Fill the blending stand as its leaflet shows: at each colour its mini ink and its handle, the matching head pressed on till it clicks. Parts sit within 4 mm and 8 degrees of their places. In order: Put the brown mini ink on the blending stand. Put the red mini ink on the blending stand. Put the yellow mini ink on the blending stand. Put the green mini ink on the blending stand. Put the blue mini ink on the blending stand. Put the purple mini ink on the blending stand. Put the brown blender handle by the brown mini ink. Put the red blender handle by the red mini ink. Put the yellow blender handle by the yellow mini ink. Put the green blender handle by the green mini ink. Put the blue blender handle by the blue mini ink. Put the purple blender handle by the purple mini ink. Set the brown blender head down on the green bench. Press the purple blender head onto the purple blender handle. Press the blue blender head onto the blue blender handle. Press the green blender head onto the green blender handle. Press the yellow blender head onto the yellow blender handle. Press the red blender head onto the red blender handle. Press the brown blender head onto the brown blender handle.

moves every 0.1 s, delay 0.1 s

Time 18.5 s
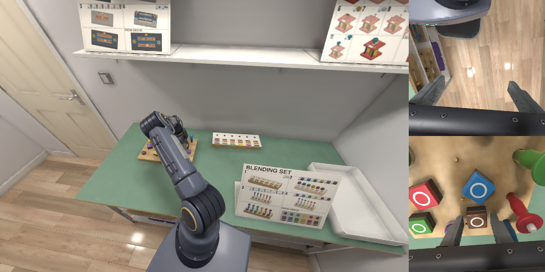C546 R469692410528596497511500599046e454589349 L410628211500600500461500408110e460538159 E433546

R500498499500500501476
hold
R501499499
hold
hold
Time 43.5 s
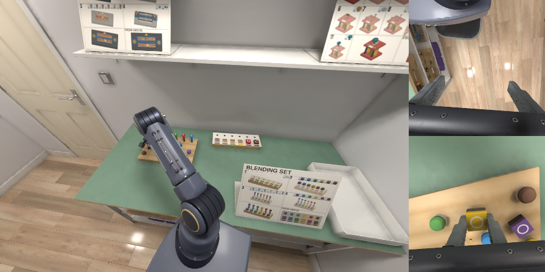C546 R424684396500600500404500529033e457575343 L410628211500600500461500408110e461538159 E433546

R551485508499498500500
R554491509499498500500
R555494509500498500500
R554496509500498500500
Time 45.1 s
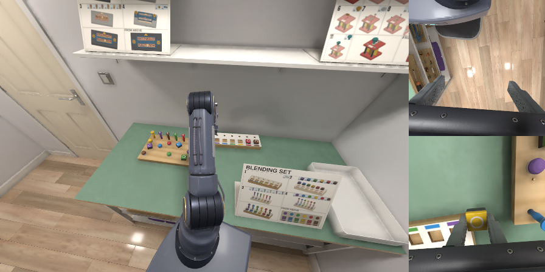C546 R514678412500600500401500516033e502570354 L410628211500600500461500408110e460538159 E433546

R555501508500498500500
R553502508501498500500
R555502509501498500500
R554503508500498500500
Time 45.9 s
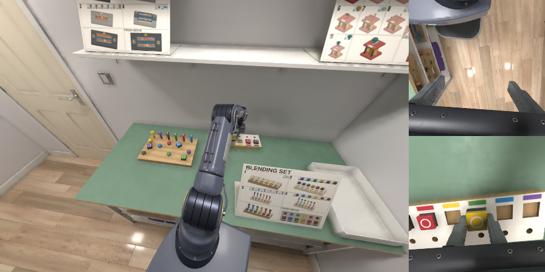C546 R560682420501600500400501510033e526590360 L410628211500600500461500408110e460538159 E433546

R523513503
R510508501
hold
hold
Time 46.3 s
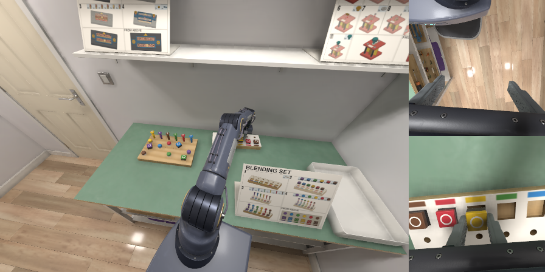C546 R568687421500600500400500509033e530596360 L410627210500600500461500408110e460538159 E433546

hold
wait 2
R499499500
hold
hold
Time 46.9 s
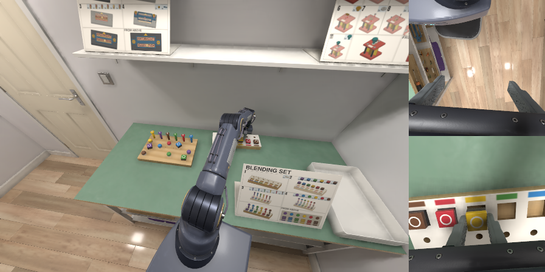C546 R568687421501600500400501509033e530597360 L410628210500600500461500408110e460538159 E433546

hold
R499500499499500500500
R500502499499499501500
R500503499
R500503499
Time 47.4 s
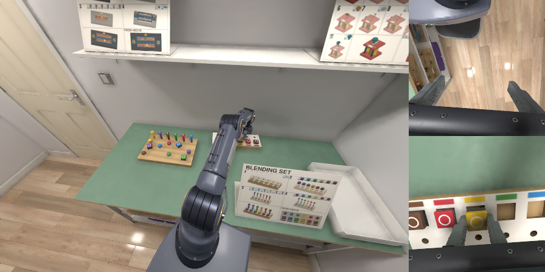C546 R568688421500600499400500508033e530598360 L410627210500600500461500408110e460538159 E433546

R500503499
R500504499
R500504499
R500504499
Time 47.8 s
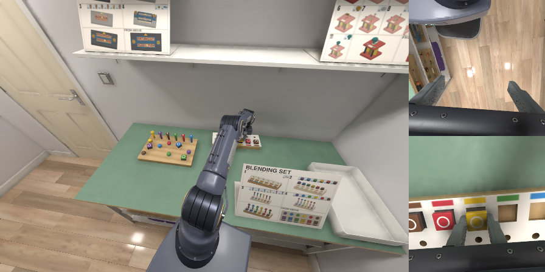C546 R568690421500600499400500508033e531599361 L410628210500600500461500408110e460538159 E433546

R500504499
R500504499
R500503499
hold
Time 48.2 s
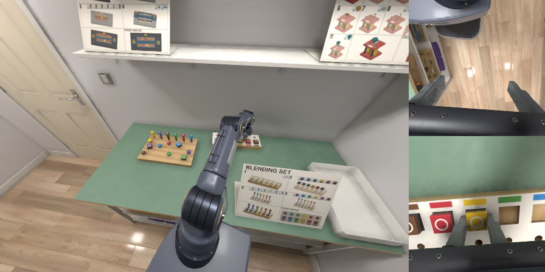C546 R568691422500600500400500508033e531601361 L410628211500600500461500408110e460538159 E433546

hold
R500501499500501500513
hold
hold
hold
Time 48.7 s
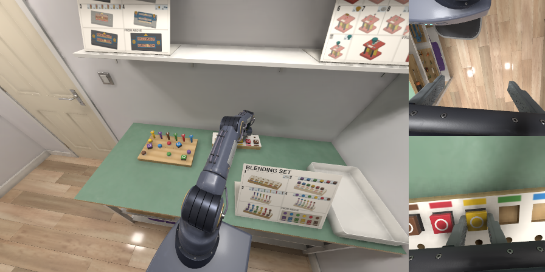C546 R568691422499600500400499508037e531601361 L410628211500600500461500408110e460538159 E433546

R500499499
hold
hold
hold
R500488499
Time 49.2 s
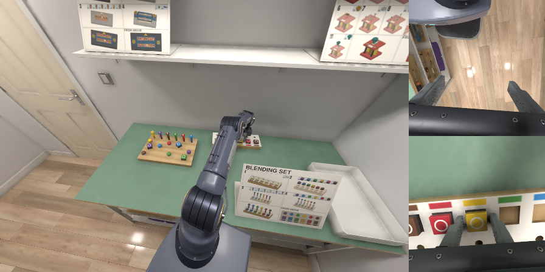C546 R568692421500600499400500509046e531601361 L410627211500600500461500408110e460538159 E433546

R497476498
R485469494
R471470489
R458478484
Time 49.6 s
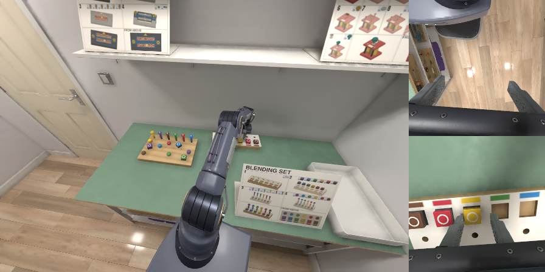C546 R562681419500600500400500508046e526588359 L410627210500600500461500408110e460538159 E433546

R450487481
R447495480
R446498480
R447499480
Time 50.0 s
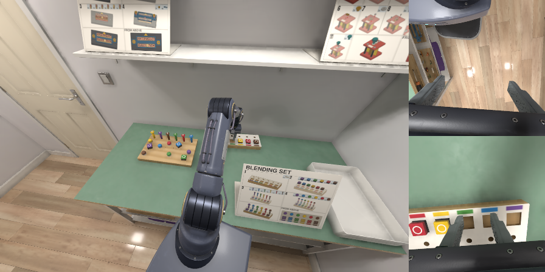C546 R540678412500600500400500508046e514572354 L410628211500600500461500408110e460538159 E433546

R446499480
R446499480
R446499480
R448499480
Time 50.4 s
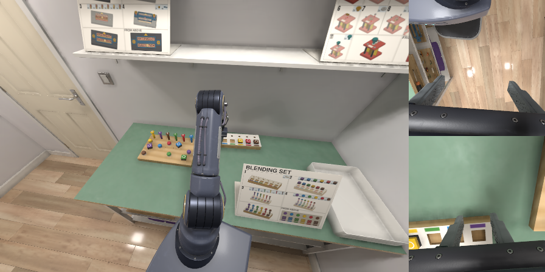C546 R517678403500600500400500508046e504564350 L410628211500600500461500408110e460538159 E433546

R448499480
R448500480
R448501480
R447502480
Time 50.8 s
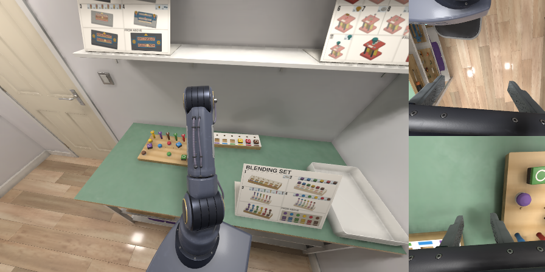C546 R495678395500600500400500508046e494559346 L410628211500600500461500408110e460538159 E433546

R448502481
R449505481
R451507481
R462510485
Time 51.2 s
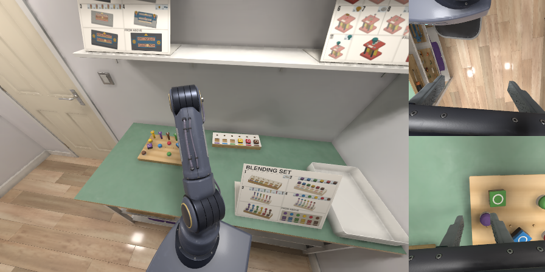C546 R473681388500600500400500509046e484558343 L410628211500600500461500408110e460538159 E433546

R474511490
R489508495500500500500
hold
hold
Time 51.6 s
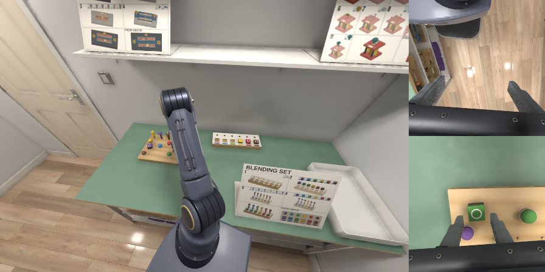C546 R466684385500600500400500509046e479560343 L410628211500600500461500408110e460538159 E433546

hold
hold
hold
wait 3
R502505499501499500500
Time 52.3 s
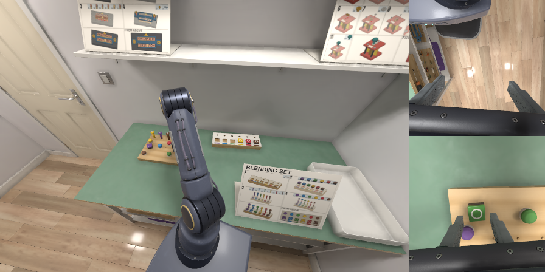C546 R466684385500600500400500508046e479560343 L410628211500600500461500408110e460538159 E433546

R502511499
R501515499
R500516499
R501513499
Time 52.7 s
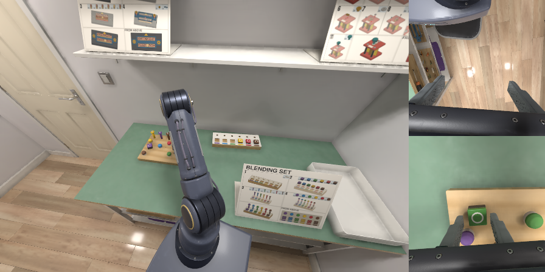C546 R466690385500600500400500508046e477564346 L410628211500600500461500408110e460538159 E433546

R501509499
R501504499
hold
hold
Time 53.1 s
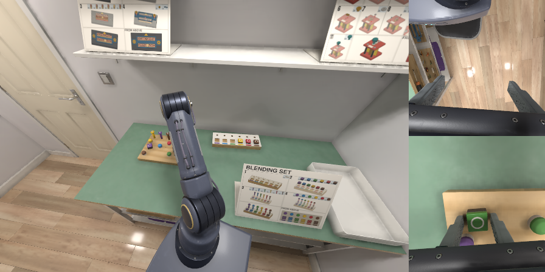C546 R467693385500600500400500508046e477566348 L410628211500600500461500408110e460538159 E433546

R500499499500500500476
hold
hold
hold
hold
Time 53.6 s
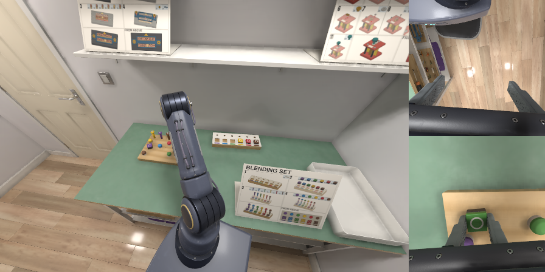C546 R466693385500600500400500508033e477566347 L410628211500600500461500408110e460538159 E433546

hold
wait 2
R501488499
R503476500
R514467505
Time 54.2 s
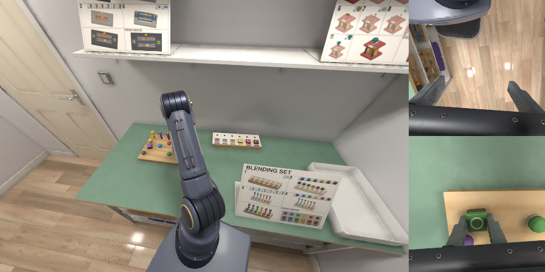C546 R467688385500600500400500508033e478563345 L410628211500600500461500408110e460538159 E433546

R528467511
R541476517
R548488520
R553495522
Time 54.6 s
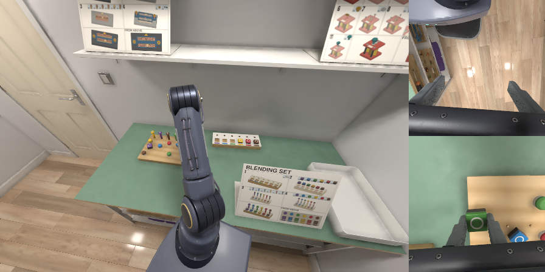C546 R482678392500600500400500508033e488558344 L410628211500600500461500408110e460538159 E433546

R552498521
R553499521
R553499521
R552499521
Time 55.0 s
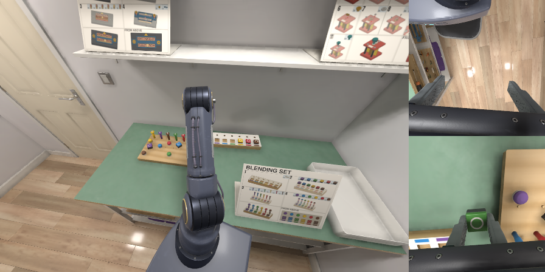C546 R504678401500600500400500508033e498562348 L410628211500600500461500408110e460538159 E433546

R553500521
R552501521
R553501522501501500500
R553502522
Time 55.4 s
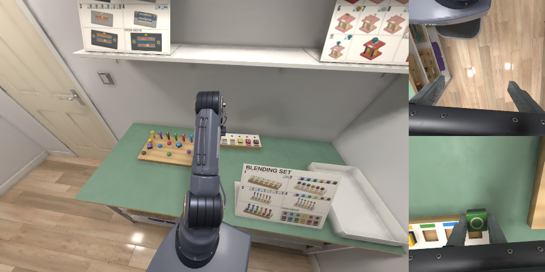C546 R527679411500600500400500508033e508570354 L410628211500600500461500408110e460538159 E433546

R552504521
R551508520
R548512519
R535515514
